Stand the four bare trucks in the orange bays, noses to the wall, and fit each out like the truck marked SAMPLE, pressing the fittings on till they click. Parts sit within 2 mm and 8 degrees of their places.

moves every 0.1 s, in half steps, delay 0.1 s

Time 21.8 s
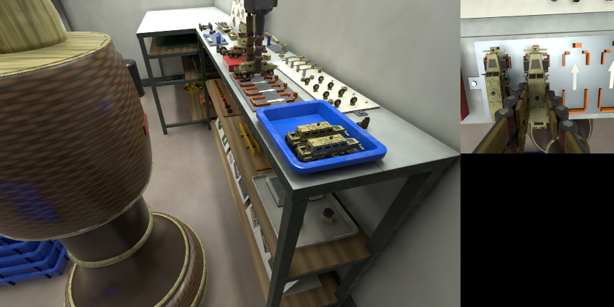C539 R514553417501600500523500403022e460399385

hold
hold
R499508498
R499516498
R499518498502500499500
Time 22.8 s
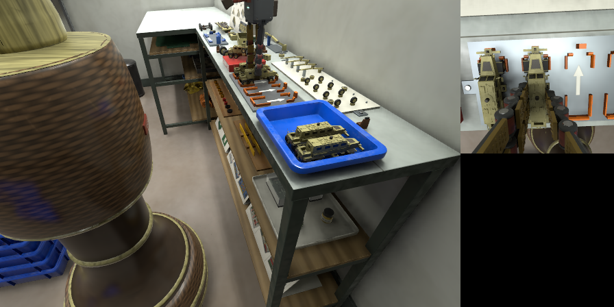C539 R514558417501600501523500403022e462402387

hold
R499496498
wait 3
R497498499500500500510
R497498499500500500507
hold
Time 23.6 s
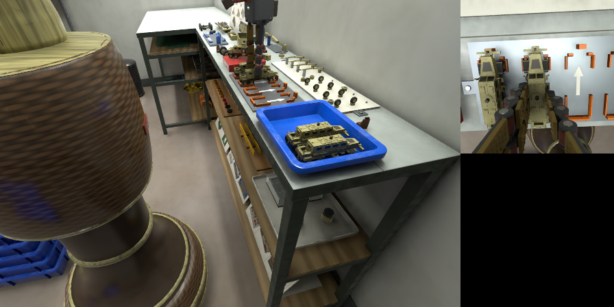C539 R515558417501600500523500403022e462402387

R499498498
hold
R499496498
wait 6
R496496497
R496496495
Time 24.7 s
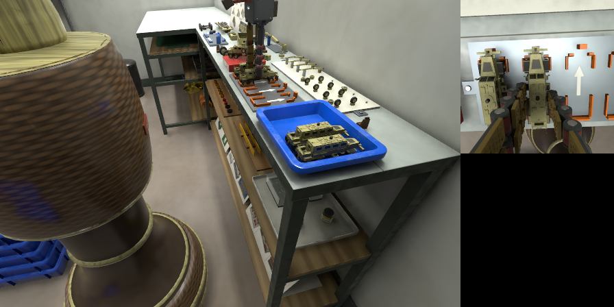C539 R514558417501600501523500403029e462402387

hold
hold
hold
R499486498
R498474496
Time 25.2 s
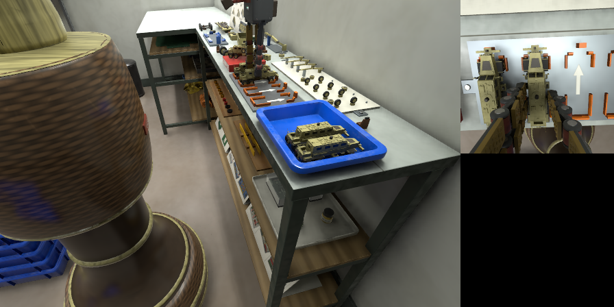C539 R514558416501600500523500403029e462402387

R499464494
R500462487
R510470460
R517484428
R522494407
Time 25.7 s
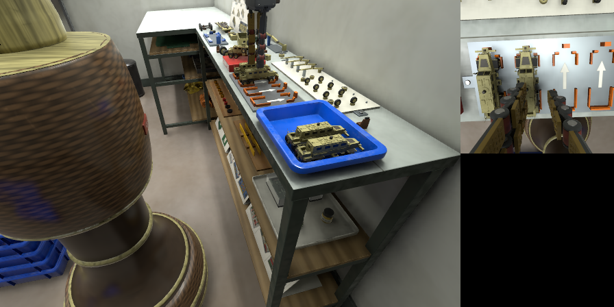C539 R516550410501600501523500403029e459397382

R524496400
R523498398
R524496398
R524496398
R524498398
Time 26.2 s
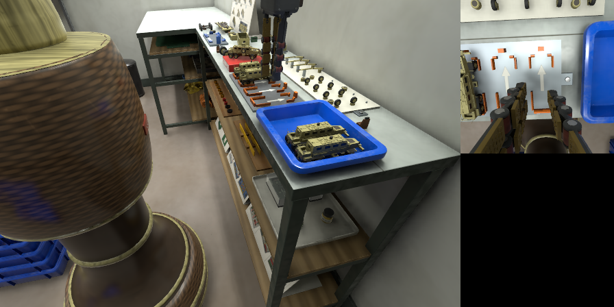C539 R524550381501600501523501403029e463396366

R524498398
R524498398
R524498398
R524498398
R525496399
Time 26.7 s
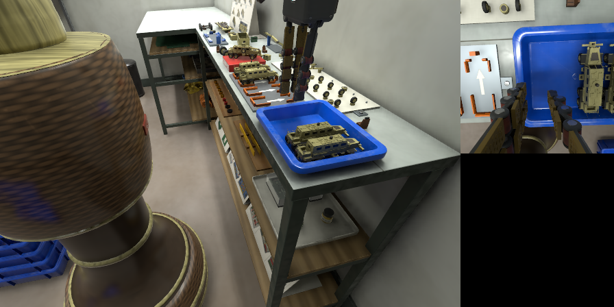C539 R531550353501600501523501403029e467397352

R524498407
R519500427
R511504453
R505502478
R499500494497498499500
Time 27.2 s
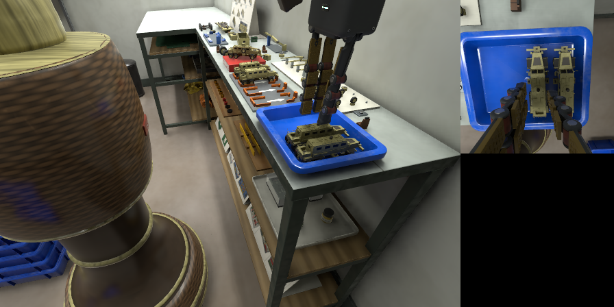C539 R536551336501600501523501403029e470400343

hold
R496496502499500498500
hold
R498496501
hold
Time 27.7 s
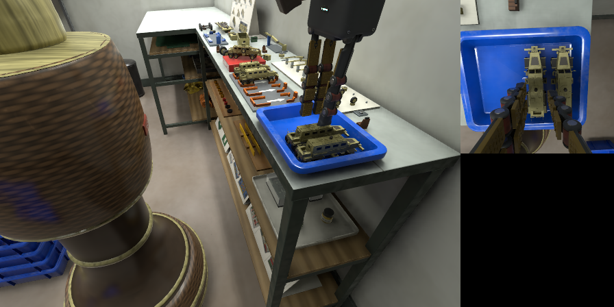C539 R536551336502600500524500403029e470400343

hold
R499496503
hold
R497498504
hold
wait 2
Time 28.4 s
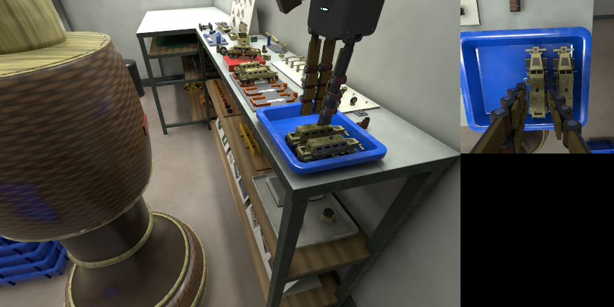C539 R536551336502600500524500403029e470400344

R497514499
R497530499
R498534501
R500524500
R498512501
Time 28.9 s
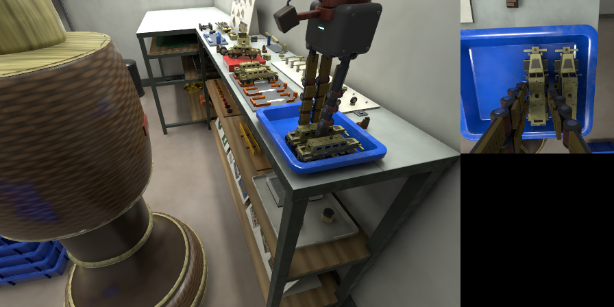C539 R536558336501600500524500403029e473403343

R496502500
hold
R498496501500500500489
hold
hold
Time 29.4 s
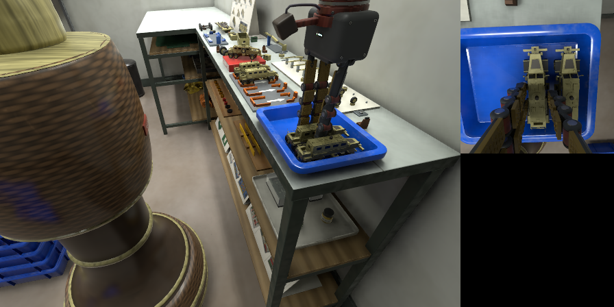C539 R536559336502600500524500403028e474404343

hold
hold
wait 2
R497496499500500500495
hold
R498496501
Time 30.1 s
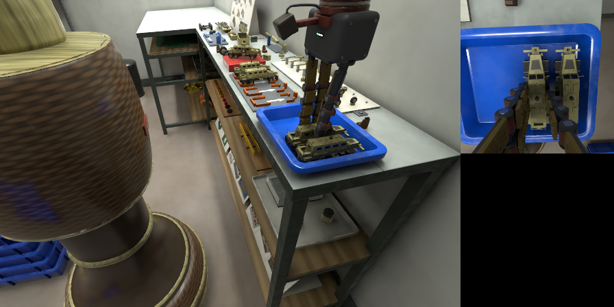C539 R536559336501600500524500403022e474404343

hold
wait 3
R498486501
R498472501
R498454501
R497444508
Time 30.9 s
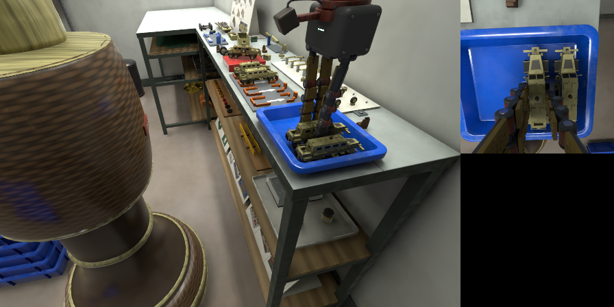C539 R536555336502600500524500403022e471401343

R490454536
R481476567
R475492587
R474496594
R475496596
